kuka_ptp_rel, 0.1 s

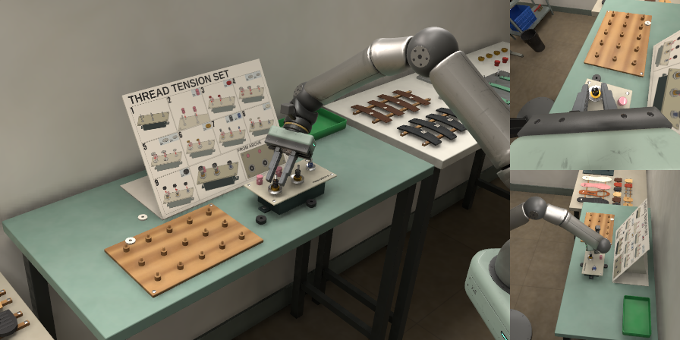R joints 55 50 2 80 45 76 49, 502 -357 939, 42 62 -66, 83 -56 0, 23. Torso joints 517. Base. Camera 745 866 1685, -13 -85 -50, -99 13 4

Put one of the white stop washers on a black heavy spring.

PTP_REL {A1 -0.01, A2 -0.43, A3 -0.03, A4 0.02, A5 -0.03, A6 0.29, A7 0.29}
